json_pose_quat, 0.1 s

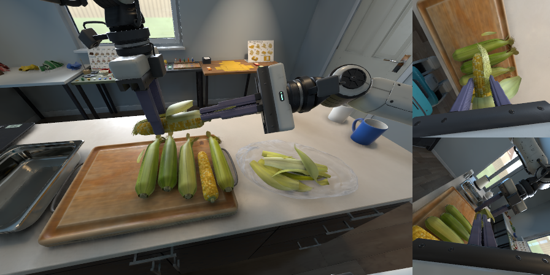R 426 -75 278, 26 93 -26, 70 1 71, 2. L 481 35 228, -2 -8 -100, 98 -22 0, 41. Base. Head -12 41. Camera 153 -17 451, 74 -16 -66, -21 -98 0
{"right": {"position": [0.426, -0.075, 0.278], "rotation": [0.139, -0.384, -0.696, -0.591], "gripper": 0.002}, "left": {"position": [0.481, 0.035, 0.228], "rotation": [0.026, 0.781, 0.623, -0.034], "gripper": 0.041}, "base": [0.000, 0.000, 0.000], "head": [-0.208, 0.716]}

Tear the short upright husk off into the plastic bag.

{"right": {"position": [0.426, -0.085, 0.278], "gripper": 0.000}, "left": {"position": [0.481, 0.035, 0.229], "rotation": [0.026, 0.781, 0.623, -0.033], "gripper": 0.031}, "head": [-0.210, 0.716]}
